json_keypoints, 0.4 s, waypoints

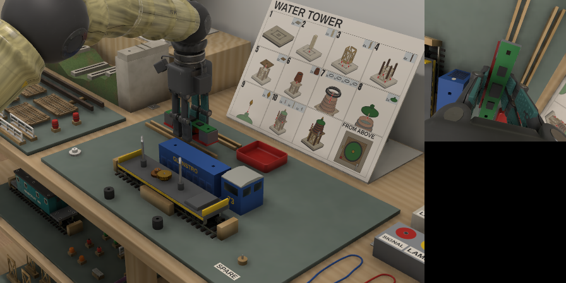R 793 283 65, -1 0 -100, 92 38 -1, 33. Camera 393 -1005 734, 29 84 -46, 94 -33 -1
{"arm": {"points": [793.4, 283.5, 184.8, 767.9, 273.1, 65.0, 817.1, 293.3, 64.6]}}

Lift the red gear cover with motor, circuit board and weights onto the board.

{"arm": {"points": [797.1, 288.6, 150.4, 787.6, 284.8, 30.4, 806.6, 292.6, 30.4]}}
